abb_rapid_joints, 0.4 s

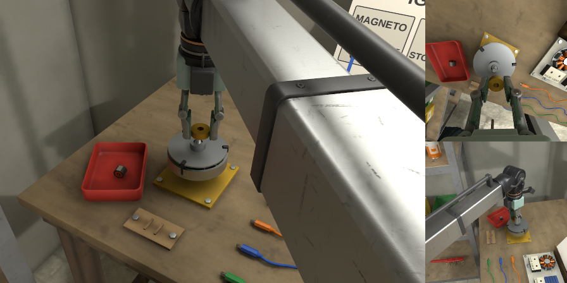R joints 51 93 175 173 0 -93 -165, 559 -625 129, 0 0 -100, -91 -41 0, 30. Torso joints 589. Base. Camera 363 -194 481, 29 -72 -62, -91 -41 5
MoveAbsJ [50.8,92.6,174.5,173.4,-0.1,-92.8,-164.9], vmax, fine, tool0;
g_MoveTo 30.3;
Set_torso [589.1];
Set_base [0.0,0.0,0.0];

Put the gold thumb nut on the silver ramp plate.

MoveAbsJ [50.9,92.2,183.3,182.2,-0.1,-92.3,-165.3], vmax, fine, tool0;
g_MoveTo 20.7;
